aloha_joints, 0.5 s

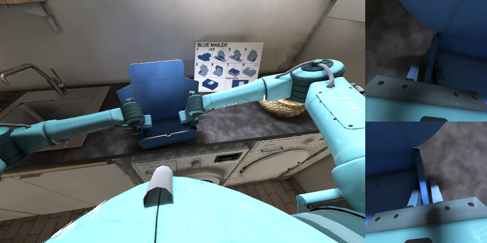R joints 92 28 -115 101 -125 61 -101, 528 -107 22, 48 -1 -88, 12 -99 8, 23. L joints 70 34 -89 104 -137 84 -102, 512 140 23, 46 14 -88, 10 -99 -11, 30. Torso joints 482. Base. Head -8 47. Camera 104 -12 480, 68 -9 -73, -14 -99 0
[1.230, 0.595, -1.547, 1.817, -2.387, 1.468, -1.787, 0.27, 1.605, 0.490, -2.014, 1.759, -2.173, 1.073, -1.759, 0.20, 0.482, 0.000, 0.000, 0.000, -0.139, 0.822]

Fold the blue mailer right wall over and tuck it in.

[1.324, 0.770, -1.410, 2.066, -2.164, 1.557, -1.782, 0.30, 1.579, 0.540, -1.998, 1.776, -2.217, 0.994, -1.715, 0.00, 0.481, 0.000, 0.000, 0.000, -0.142, 0.819]
